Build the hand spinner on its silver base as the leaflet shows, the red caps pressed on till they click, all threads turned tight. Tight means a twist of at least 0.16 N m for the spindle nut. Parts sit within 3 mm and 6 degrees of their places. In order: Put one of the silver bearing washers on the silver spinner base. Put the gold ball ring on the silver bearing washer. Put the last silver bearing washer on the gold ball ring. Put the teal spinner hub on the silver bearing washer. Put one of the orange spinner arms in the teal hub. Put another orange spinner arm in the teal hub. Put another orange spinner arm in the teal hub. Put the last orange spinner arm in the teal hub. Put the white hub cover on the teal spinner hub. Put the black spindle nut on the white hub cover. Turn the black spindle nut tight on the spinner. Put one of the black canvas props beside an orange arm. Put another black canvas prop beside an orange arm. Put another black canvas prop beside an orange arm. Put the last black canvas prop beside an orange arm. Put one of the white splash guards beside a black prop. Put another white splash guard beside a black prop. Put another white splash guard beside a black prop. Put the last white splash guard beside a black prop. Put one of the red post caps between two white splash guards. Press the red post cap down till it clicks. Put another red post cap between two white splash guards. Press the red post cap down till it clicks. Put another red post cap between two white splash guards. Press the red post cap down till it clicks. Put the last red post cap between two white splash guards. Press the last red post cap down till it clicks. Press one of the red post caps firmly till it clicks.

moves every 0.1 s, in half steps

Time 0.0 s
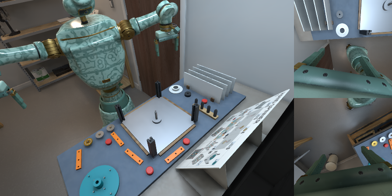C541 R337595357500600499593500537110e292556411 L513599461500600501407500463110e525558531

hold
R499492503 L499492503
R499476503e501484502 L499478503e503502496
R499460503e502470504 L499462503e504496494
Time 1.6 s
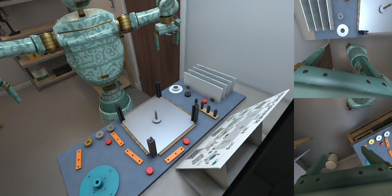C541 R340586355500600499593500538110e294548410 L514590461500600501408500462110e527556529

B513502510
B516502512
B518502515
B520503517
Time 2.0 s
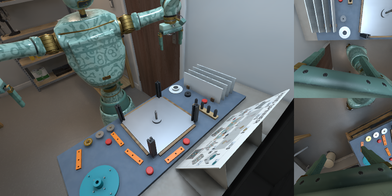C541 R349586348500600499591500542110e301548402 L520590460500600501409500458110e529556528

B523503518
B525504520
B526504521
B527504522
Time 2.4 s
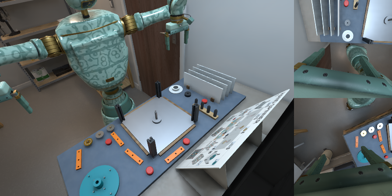C541 R365586336500600500588500547110e313548388 L528590459500600501412500453110e533556528

B528504523
B528504523
B528504523
B528504523
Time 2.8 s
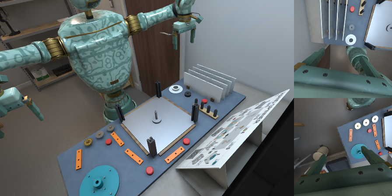C541 R383586325500600500585500553110e328548373 L538590458499600501415500447110e538556527

B528504523
B527504522
B525504520
B523503519
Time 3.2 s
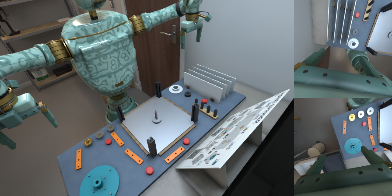C541 R401586316500600500581500558110e343548360 L547590458499600501419500442110e543556527

B521503517
B519503516
B517502514
B514502512
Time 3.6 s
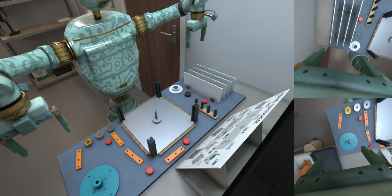C541 R414586310500600500579500562110e355548351 L553590459499600501421500438110e546556527

B511502509
B508501506
B505500503
hold
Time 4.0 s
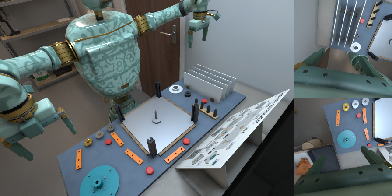C541 R418586307500600500578500563110e360548347 L556590459499600501422500437110e548556527

hold
hold
hold
hold
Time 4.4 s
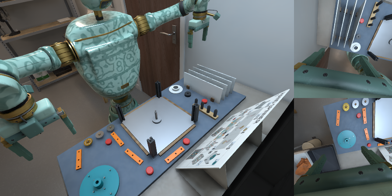C541 R418586308500600499578500563110e360548347 L555590459499600501422500437110e548556527

hold
hold
R500500500498500501500
R503504496496498500500
R506508495491496500500
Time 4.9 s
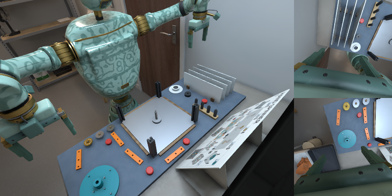C541 R419586307500600498577501563110e360549347 L555590459499600501422500437110e548556527

R509510491489496501500e498502501
R510512488487496500500e500498500
R515514484482492500500e496500502
R516516483478490500500e496498502
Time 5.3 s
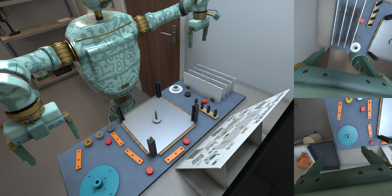C541 R421589305500599488575508566110e360549347 L555590459499600501422500437110e548556527

R522516481476486501500e498500501
R527514478473484500500e502502499
R533514475468480498500e496506500
R538512477465474497500e494506501
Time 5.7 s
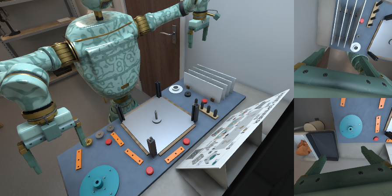C541 R427593300503595469567522571110e360549347 L556590459499600501422500437110e548556527

R545508478462468496500e496506500
R554506483460462495500e494506501
R565502491457454494500e492504502
R572496503455446495500e494504501
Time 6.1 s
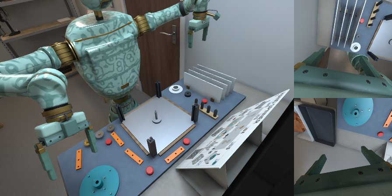C541 R438594296517582446547542578110e359550347 L556590459499600501422500437110e548556527

R582490518453440494500e494506501
R590488539453434494500e494504501
R596488560453428494500e496506500
R597486586453420494500e494504501
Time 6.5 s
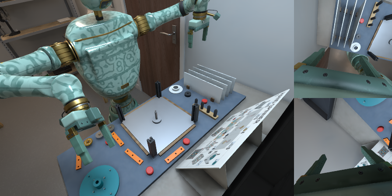C541 R457592303548560436513567573110e359551347 L555590459499600501422500437110e548556527

R593486615453414494500e496508500
R586482641454410491500e494506501
R574478666455408489500e494504501
R558474683455406486500e496502500
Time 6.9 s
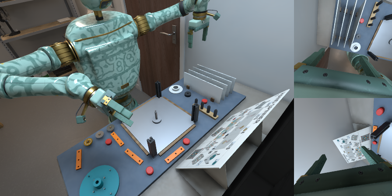C541 R475588331584538462479588542110e358551347 L555590459499600501422500437110e548556527

R538470693459404484500e496502500
R515466695461402483500e498502501
R491470689461404483500e500502500
R468478678460406486500
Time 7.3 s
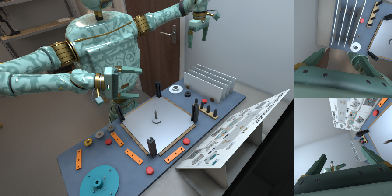C541 R479582371595525517476597496110e358551347 L555590459499600501422500437110e548556527

R448490659460410491500e502496499
R431506633458416496500e502502499
R422526605455422504500e501502497
R416540574453428509500e504496498
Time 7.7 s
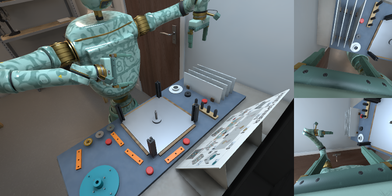C541 R466584400572535560493589456110e358550347 L555590459499600501422500437110e548556527

R413552549452434515500e508494498
R415558521449444518500e504496498
R420558496447452519500e504496498
R426556476448460521500e506496499
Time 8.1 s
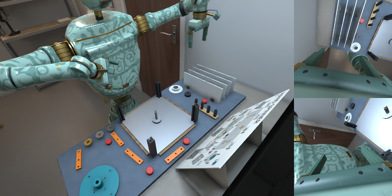C541 R448596405539565565509567426110e359550347 L555590459499600501422500437110e548556527

R436548460449468523500e508496498
R444540449451476522500e506496499
R452532441452482521500e504490500
R460522440456488519500e509492500
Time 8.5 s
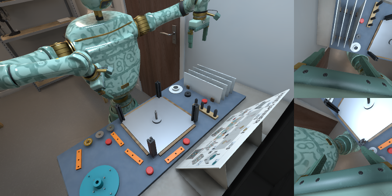C541 R436605395517589542516539410110e359549347 L556590459499600501422500437110e548556527

R465514441460492517500e506496499
R470508443463496516500e506498499
R477502447466498512500e504496500
R481498456469500510500e506494499
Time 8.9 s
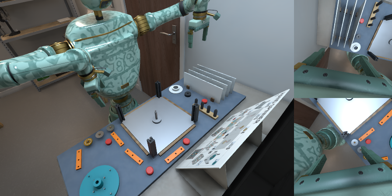C541 R430607383506598517517516403110e359548347 L555590459499600501422500437110e548556527

R484496463476502510500e504496498
R490494469481502507500e502494499
R491494478485502505500e504494500
R493496486488502503500e502496499
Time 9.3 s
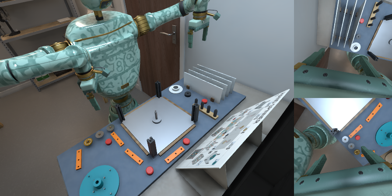C541 R427606377501600502515502401110e360547347 L555590459499600501422500437110e548556527

R497498493
hold
hold
R500502500500500500460
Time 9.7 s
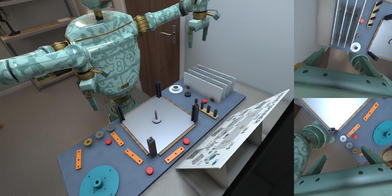C541 R427606376500600500515500401110e360547347 L555590459499600501422500437110e548556527

R500512500500500500460
R500526500500500500466
R498554501
R498580501
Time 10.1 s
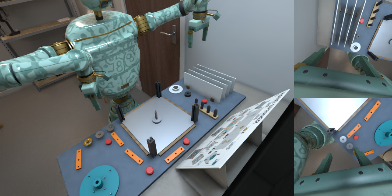C541 R427613375500600500515500401070e361550346 L555590459499600501422500437110e548556527

R498596501
R498598501
R500598500
R500596500
